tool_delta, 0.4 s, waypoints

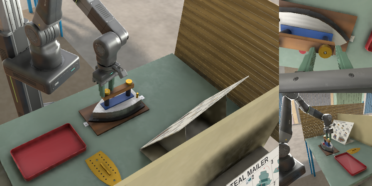R -70 890 915, 0 100 0, -61 0 -79, 42. Base. Camera 1036, 5 70 71, 100 -7 0

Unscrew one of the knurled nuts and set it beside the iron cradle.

R500500499500500500460
